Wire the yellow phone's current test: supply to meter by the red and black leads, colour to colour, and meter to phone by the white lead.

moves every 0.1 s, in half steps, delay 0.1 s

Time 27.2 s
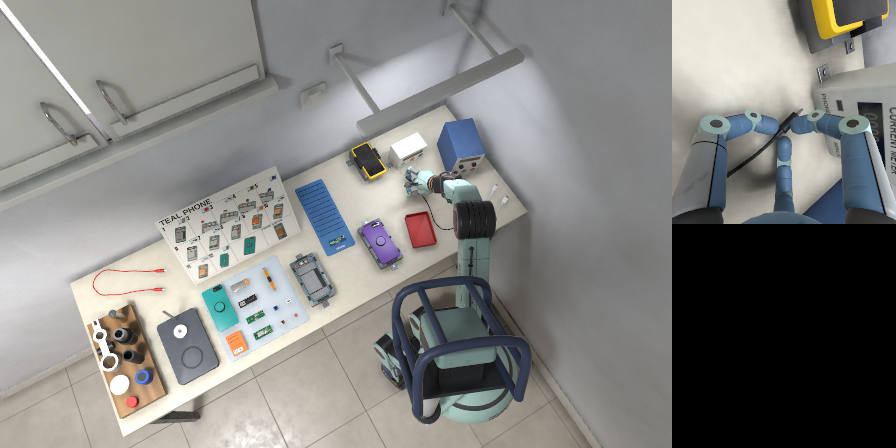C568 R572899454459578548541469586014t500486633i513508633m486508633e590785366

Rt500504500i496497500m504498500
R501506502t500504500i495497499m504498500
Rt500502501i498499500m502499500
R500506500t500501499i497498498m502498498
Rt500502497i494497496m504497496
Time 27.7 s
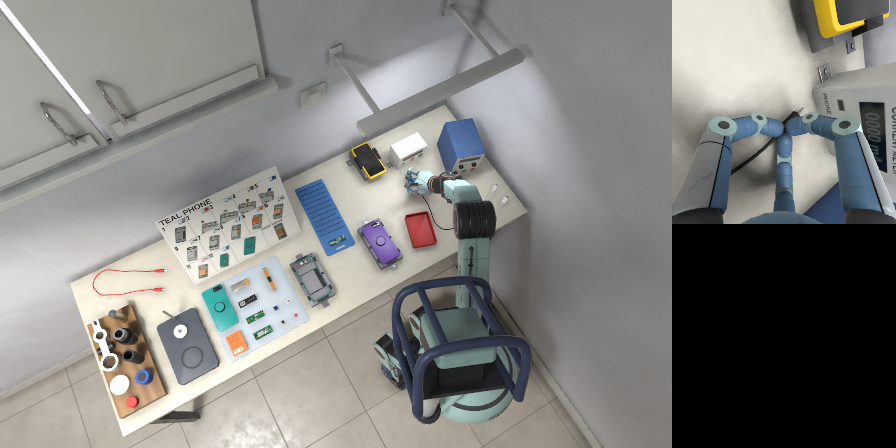C568 R572899454460578548541468585006t500490633i510505633m490507633e590785366

R498504501
R500490500i496498498
R500474500i499500500m504496496
R500464500i498499500m504497497
R500464500t500502499i499500500m502498498
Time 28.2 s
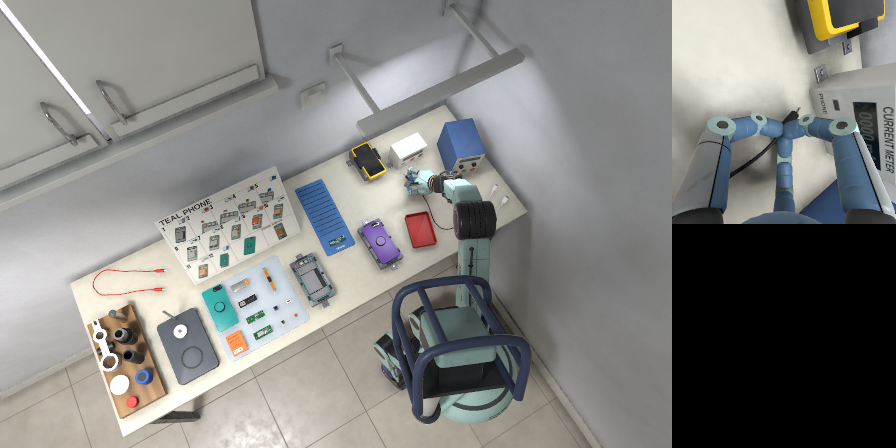C568 R572897454460578548541468585002t500490632i506503630m491506632e590784365

R500478500
hold
hold
hold
hold
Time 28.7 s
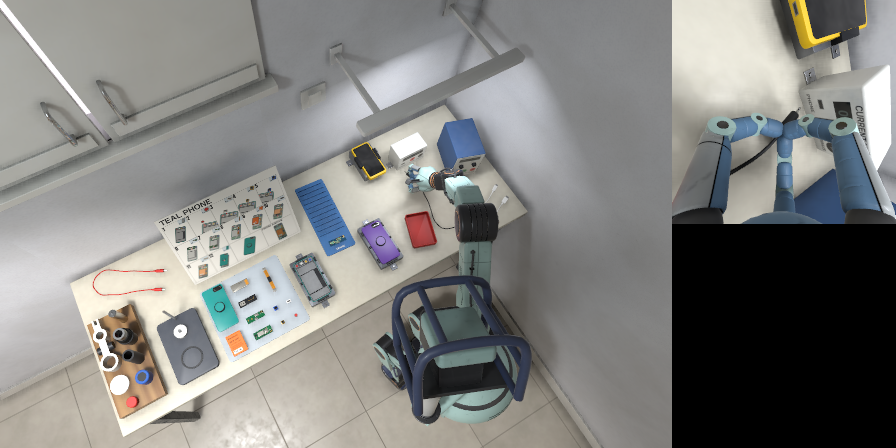C568 R572892454460578548541468585002t500490632i506503630m491506632e590781362

R512494505503506503500
R526488512507512505500
R538482520509518508500
R542480525511522507500
R545484528511522507500
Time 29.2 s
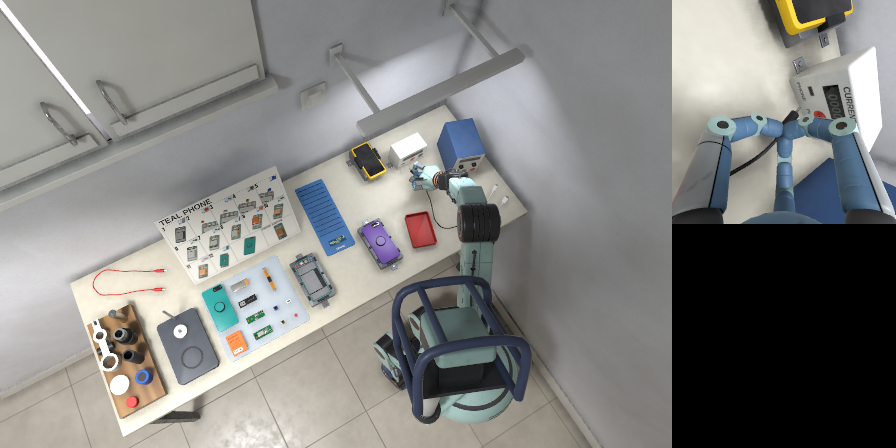C568 R577890457461574554549467581002t500490632i506503630m491506632e592780362

R543492529510518505500
R533504530507512505500
R523512527
R514516522
R510514518
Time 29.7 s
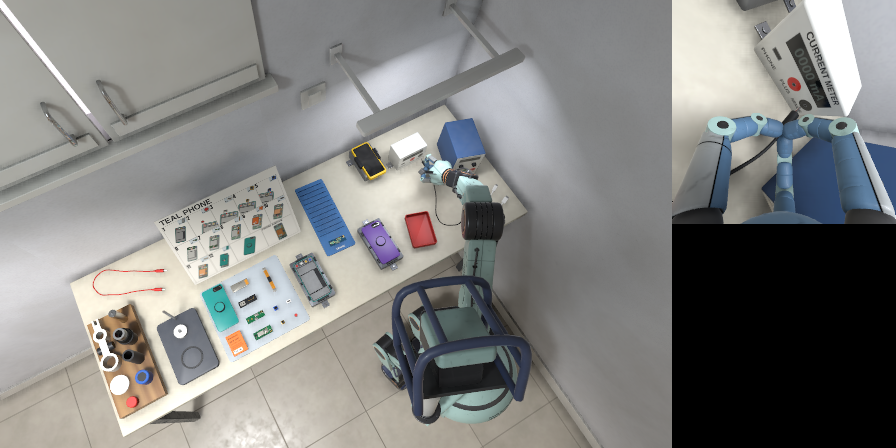C568 R586889465466569564561464571002t500490632i505503630m491506632e595783364

R506508510502502499500
hold
hold
hold
hold
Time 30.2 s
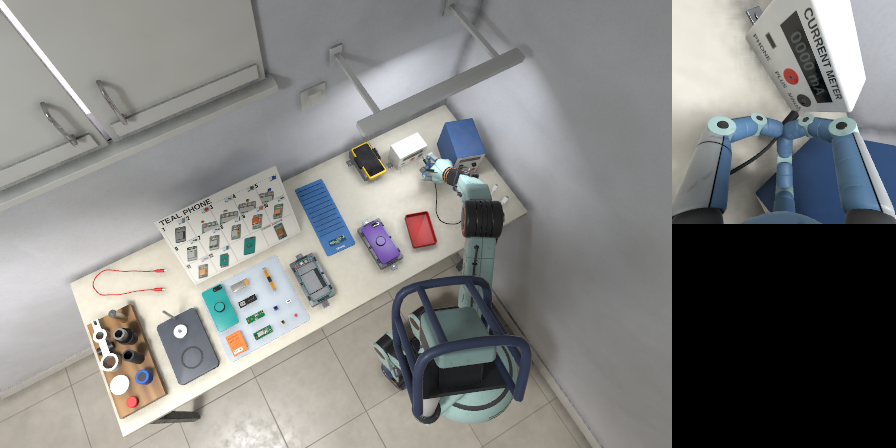C568 R588891467467568565561463570002t500490632i505503630m491506632e596785367

R492498506498500501500
R486498512497500500500
R491500511
R498502507
R502504506
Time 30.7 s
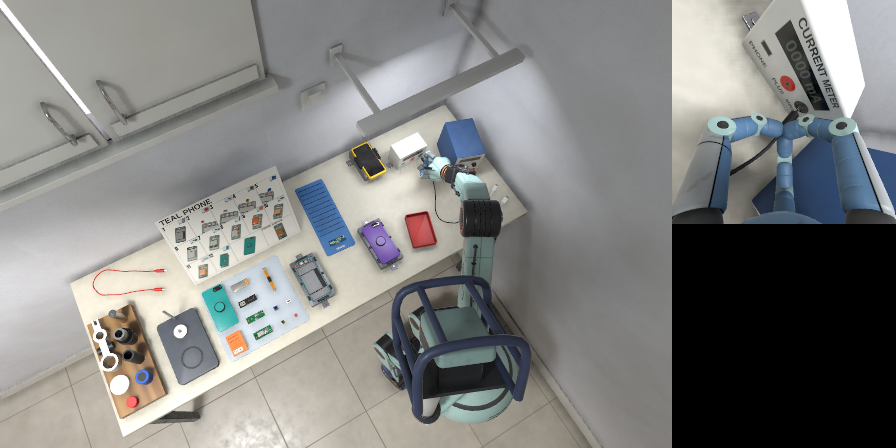C568 R586891469467569564561464570002t500490632i505503630m491506632e595786367

R502506506
R498502507
R495498507
R497498505
R498500504m503498498
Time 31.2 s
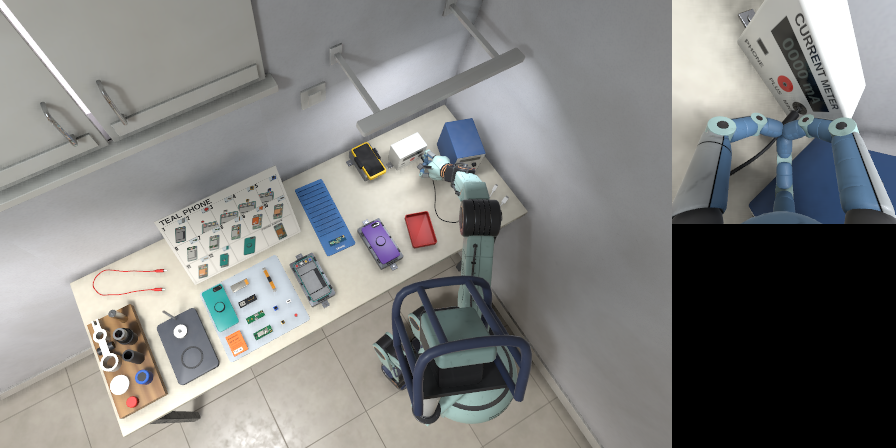C568 R586891471467569564561464570002t500490632i505503630m491506632e595787368

Rt500503499i499499500m504497498
hold
hold
R497502503507500505500t500503498
R497502503516500510500
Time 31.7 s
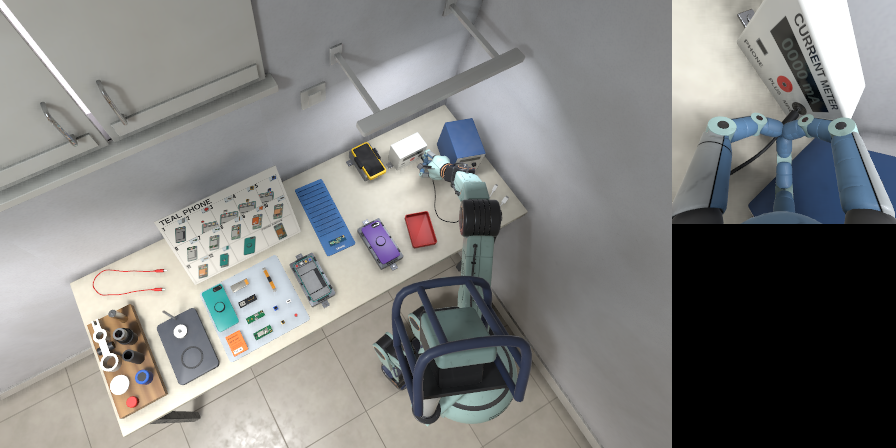C568 R586891471467569564561464570002t500490632i505503630m491506632e595787368

R498502504519500510500
R498500504519500510500
R497502503520502512500
R500502503519502510500
R498500507512500505500
